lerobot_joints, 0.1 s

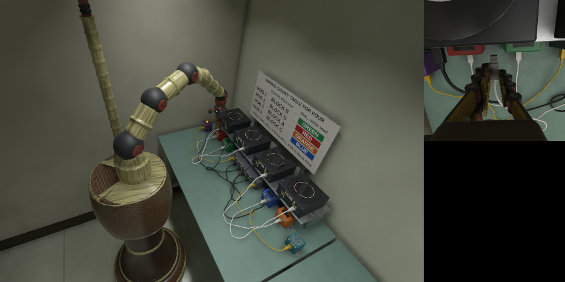R joints -36 47 17 68 -2 45 29, 634 426 172, 5 0 -100, 14 -99 1, 15. Torso joints 381. Base. Camera 124 -779 1164, 27 71 -65, 95 -30 7
{"j1.pos": -35.7, "j2.pos": 47.5, "j3.pos": 17.0, "j4.pos": 67.7, "j5.pos": -2.2, "j6.pos": 45.1, "j7.pos": 29.4, "grip.pos": 11, "t1.pos": 381.4, "forward.pos": 0.0, "left.pos": 0.0, "turn_left.pos": 0.0}

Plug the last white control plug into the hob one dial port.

{"j1.pos": -35.4, "j2.pos": 48.5, "j3.pos": 16.5, "j4.pos": 66.4, "j5.pos": -2.2, "j6.pos": 45.5, "j7.pos": 29.1, "grip.pos": 0, "t1.pos": 381.5, "forward.pos": 0.1, "left.pos": 0.0, "turn_left.pos": 0.0}
